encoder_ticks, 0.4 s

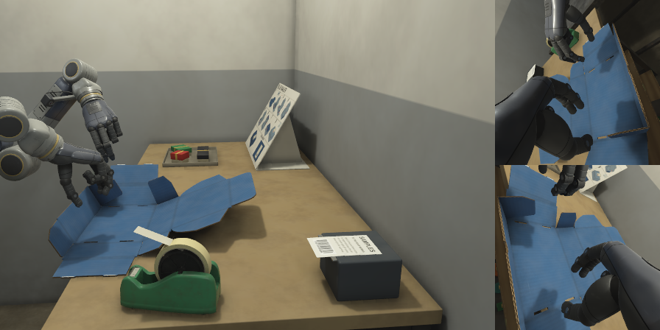R joints 20 26 -27 106 35 -86 -27, 503 -96 109, 16 7 -98, 68 71 16, 46, tips 15 17 124, 24 77 125, 6 78 125, -10 41 66, -21 39 60. L joints -7 35 8 103 30 -108 -61, 500 97 152, 27 4 -96, -29 96 -4, 40, tips 15 -20 124, 23 -74 125, 7 -74 125, -10 -40 66, -22 -39 60. Torso joints 531. Base. Camera 768 -1007 422, 8 96 -27, 100 -9 -1
2281,2344,1739,3257,2443,1070,1738,46,15,17,124,24,77,125,6,78,125,-10,41,66,-21,39,60,1965,2452,2135,3218,2392,817,1357,40,15,-20,124,23,-74,125,7,-74,125,-10,-40,66,-22,-39,60,531,0,0,2048

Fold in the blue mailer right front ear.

2298,2186,1742,3408,2284,1133,1838,46,15,17,125,24,77,125,6,78,125,-10,41,65,-21,39,60,1896,2574,2125,3036,2318,854,1557,40,15,-19,124,23,-75,125,7,-74,125,-9,-40,66,-21,-39,60,531,0,0,2048
